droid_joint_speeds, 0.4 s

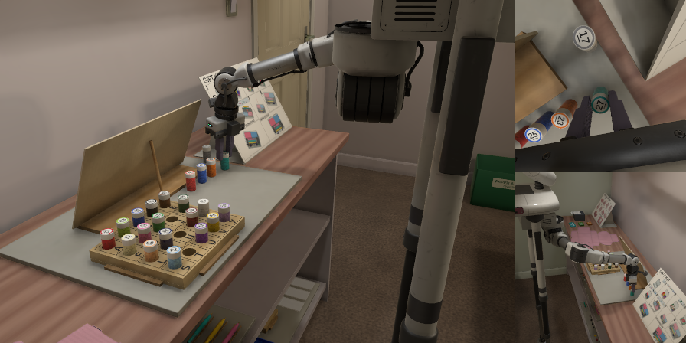R joints 86 97 -108 96 -90 66 -143, 669 -359 61, 12 -7 -99, -46 -89 1, 25. Torso joints 674. Base. Camera 188 767 525, 29 -87 -39, -95 -31 -1

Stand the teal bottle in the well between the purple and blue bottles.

[0.02, 0.07, 0.07, 0.04, 0.07, 0.06, 0.00, 0.84, 0.000, 0.000, 0.000, 0.000]
